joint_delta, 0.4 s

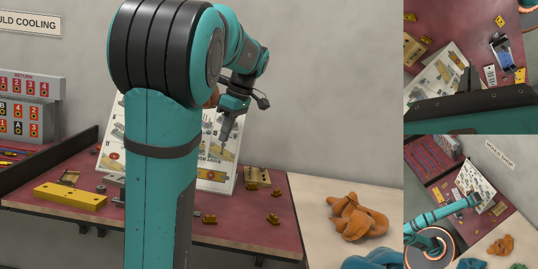R joints -10 -12 109 11 82 -81, 522 123 196, 0 19 -98, -100 2 0, 3. Base. Camera -396 -253 444, 87 42 -24, 46 -88 11

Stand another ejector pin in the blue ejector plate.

R376432596496449634497
